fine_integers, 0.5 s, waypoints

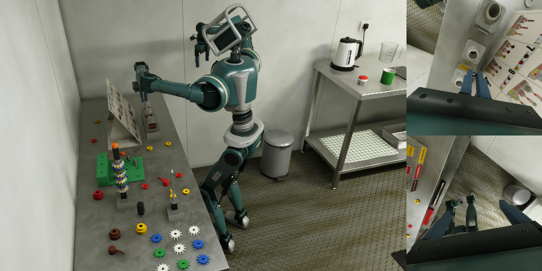R 345 -233 353, 0 0 -100, 0 -100 0, 110. L 564 96 185, -1 0 -100, 54 84 0, 10. Base. Camera -648 1525 1157, 41 -72 -56, -87 -49 0
34521,-23317,35260,31405,-3,4,11000,56416,9620,18522,-8801,-30060,9,1030,0,0,0

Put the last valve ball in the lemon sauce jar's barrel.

34518,-23319,35260,31416,-2,0,11000,59610,3778,16075,-8847,-30135,7,750,-1,2,0
